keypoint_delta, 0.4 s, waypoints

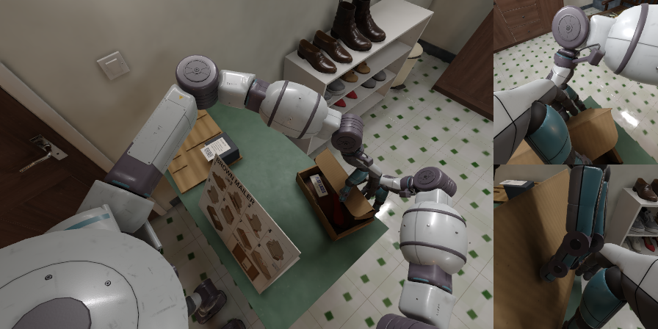R 385 886 340, -33 89 -30, -34 18 92, 105, tips 21 -5 154, 30 120 155, 6 122 154. L 315 763 311, -19 85 -49, -91 -34 -23, 81, tips 21 -5 153, 30 -106 154, 6 -107 154. Base. Camera 1735, -6 86 51, 100 7 0

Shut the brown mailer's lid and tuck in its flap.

R499500500499500504502499496t500502500i501500500m500498500 L456517482564543526532489515t501492500i499504500m500503500 B500500500
